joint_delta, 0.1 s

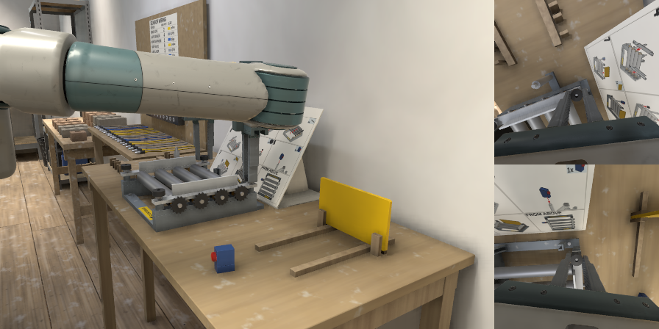R joints 83 34 -81 94 -96 95 82, 644 -177 97, 0 0 -100, -38 -93 0, 29. L joints 91 21 -94 79 -89 86 -56, 694 99 97, 0 0 -100, 92 -39 0, 29. Torso joints 680. Base. Camera -27 -907 375, 65 72 -24, 74 -67 1

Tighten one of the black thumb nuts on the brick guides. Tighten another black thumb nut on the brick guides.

R490498515500491511859490 L497500505499496504139490 B500500500
